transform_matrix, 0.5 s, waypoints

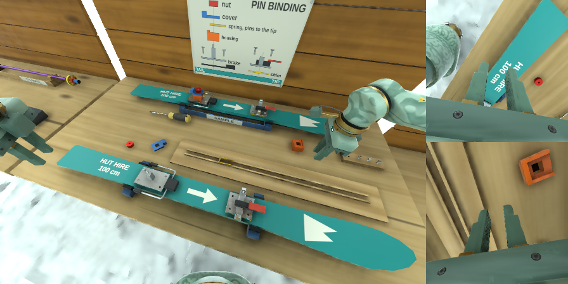R 515 -339 73, 2 7 -100, 95 -31 -1, 20. L 432 403 189, 1 1 -100, 99 10 1, 24. Base. Head 0 49. Camera 222 0 502, 62 0 -78, 0 -100 0
right matrix: 0.311 0.950 0.017 0.515 0.947 -0.312 0.072 -0.339 0.074 -0.006 -0.997 0.073; gripper: 0.020
left matrix: -0.103 0.995 0.005 0.432 0.995 0.103 0.007 0.403 0.007 0.006 -1.000 0.189; gripper: 0.024
base: 0.000 0.000 0.000
head: 0.001 0.850

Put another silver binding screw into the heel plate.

right matrix: 0.316 0.949 -0.009 0.534 0.949 -0.316 0.002 -0.520 -0.001 -0.009 -1.000 0.054
left matrix: -0.104 0.995 0.005 0.432 0.995 0.104 0.009 0.403 0.009 0.006 -1.000 0.188
